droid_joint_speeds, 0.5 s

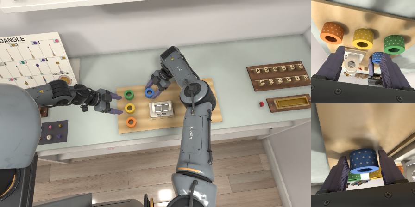R joints 81 23 -121 41 -59 59 2, 567 -213 848, -27 58 -77, -91 -42 0, 56. L joints 94 23 -122 95 -21 12 77, 487 -49 911, 0 -64 -77, 100 0 0, 66. Torso joints 505. Base. Camera 139 -192 1752, 37 -4 -93, -12 -99 -1

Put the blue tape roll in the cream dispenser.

[0.06, 0.05, 0.04, 0.09, -0.06, -0.04, 0.00, 0.59, 0.00, 0.00, 0.00, 0.00, 0.00, 0.00, 0.00, 0.30, 0.000, 0.000, 0.000, 0.000]
